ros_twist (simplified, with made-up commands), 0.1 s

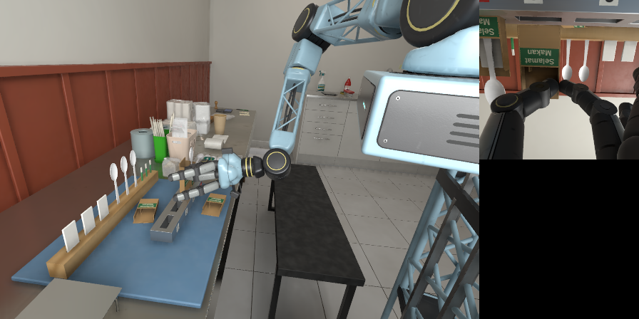R 606 -90 140, 94 27 -21, -27 96 2, 0, tips 0 -13 175, 30 109 168, 0 9 178, -30 109 169. Base. Camera 200 513 482, 34 -86 -37, -92 -39 7

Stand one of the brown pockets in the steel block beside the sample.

twist: {linear: {x: -0.001, y: -0.002, z: -0.037}, angular: {x: 0.02, y: -0.03, z: -0.08}}
gripper: {position: 0.000}
thumb: {thumb_x: 0.000, thumb_y: 0.000, thumb_z: 0.000}
index: {index_x: 0.000, index_y: 0.000, index_z: 0.000}
middle: {middle_x: 0.000, middle_y: 0.000, middle_z: 0.000}
ring: {ring_x: 0.000, ring_y: 0.000, ring_z: 0.000}
cmd_vel: {linear: {x: 0.000, y: 0.000}, angular: {z: 0.00}}
